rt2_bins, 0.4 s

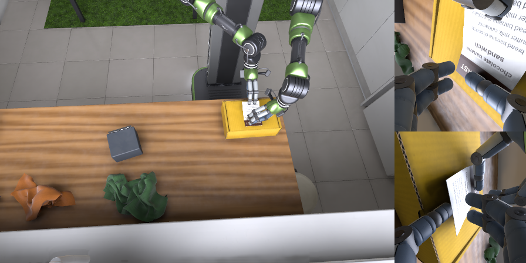R 446 -1 110, 82 2 -57, 57 -3 82, 15, tips 0 -17 146, 12 15 147, -12 15 146. L 540 -8 104, 16 -71 -69, -15 67 -73, 12, tips 0 14 145, 12 -15 147, -12 -15 147. Base. Camera 986 -281 1040, -40 3 -92, 6 100 1

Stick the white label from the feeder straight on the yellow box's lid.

0 109 128 136 128 128 128 227 128 129 127 128 128 128 128 128 128 128 128 128 128 128 128 187 128 129 128 128 128 128 128 128 128 128 128 128
